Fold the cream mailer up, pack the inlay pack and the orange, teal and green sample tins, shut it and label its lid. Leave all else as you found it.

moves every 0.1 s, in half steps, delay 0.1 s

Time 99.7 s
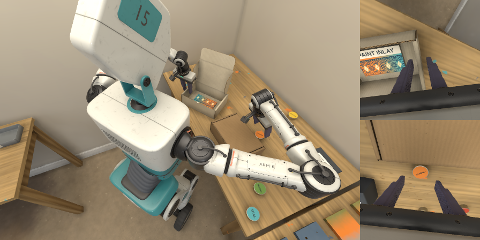C552 R592678368534593511469500595077e583618287 L502684449512598517420500560034e424591447

L488416493498500501500e474462486
L469426490
L442448493497500502500
L415468499495500503500
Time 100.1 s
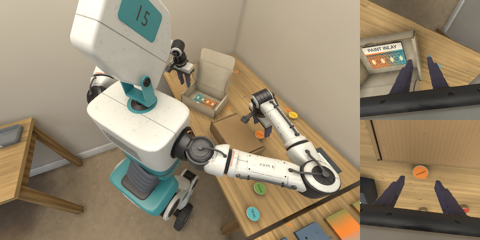C552 R592678368534594511469500595077e583618287 L495667447512598516420500560037e414584444

L420482503
L458494502
L490500499
hold
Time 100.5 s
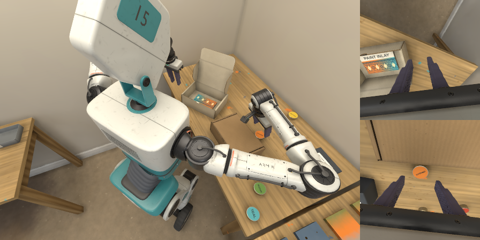C552 R592678368534594511469500595077e583618287 L484665448511598514420500560037e403584445

hold
R500530500
R504558502500502500500
R506562501
